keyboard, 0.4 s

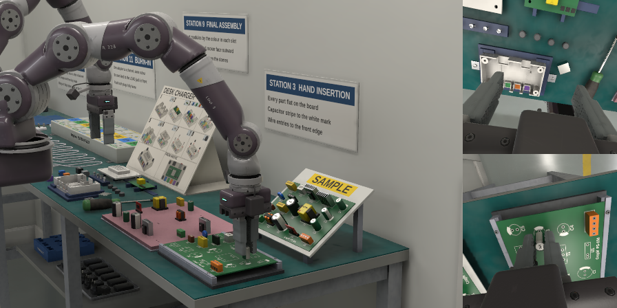R 23 511 1500, 0 100 -1, -86 0 -51, 15. L -374 401 2161, 0 100 0, 51 0 -86, 94. Base. Camera 555, 0 21 98, 100 1 0

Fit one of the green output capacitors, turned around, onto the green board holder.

R> f8 x5
